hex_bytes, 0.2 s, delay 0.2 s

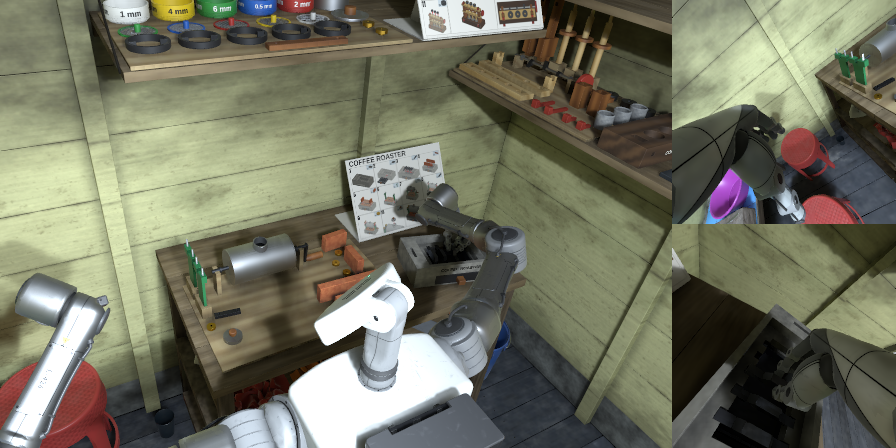R 475 1112 1475, -12 99 -4, 97 12 23, 8, tips 17 39 134, 26 63 136, 7 63 135, -12 46 60. L -492 880 788, 0 100 0, 48 0 -88, 104, tips 9 10 133, 25 -112 135, 7 -113 135, -11 -113 131. Base. Camera 1202, 4 58 82, 100 -7 0

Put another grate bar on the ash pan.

7FF7FE8377EC8037F9FFF800800800800800800800800800800800800800800800800800800000800800800800800800800800800800800800800800800
